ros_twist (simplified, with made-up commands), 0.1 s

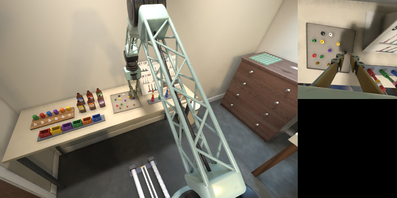R 928 -49 75, -1 -1 -100, -5 -100 1, 26. Camera 58 178 803, 69 -28 -67, -38 -92 0

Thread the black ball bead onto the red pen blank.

twist: {linear: {x: 0.008, y: 0.029, z: -0.033}, angular: {x: 0.00, y: 0.00, z: 0.00}}
gripper: {position: 0.026}
